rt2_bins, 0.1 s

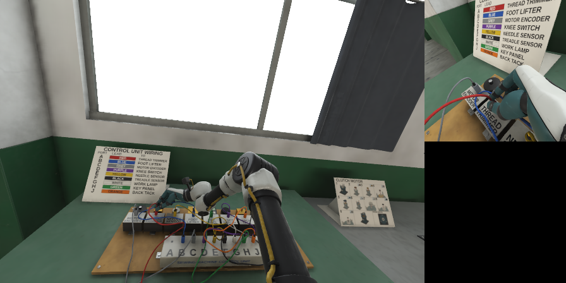R 616 -389 107, 24 76 -60, 96 -27 4, 0, tips 15 38 125, 17 53 126, 7 44 70, -10 40 62, -21 39 55. Base. Head -52 10. Camera 135 -79 595, 57 -78 -27, -78 -61 13

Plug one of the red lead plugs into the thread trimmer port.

0 128 128 126 128 128 128 255 128 128 128 128 128 128 128 128 127 128 128 127 128 128 128 128 128 128 128 128
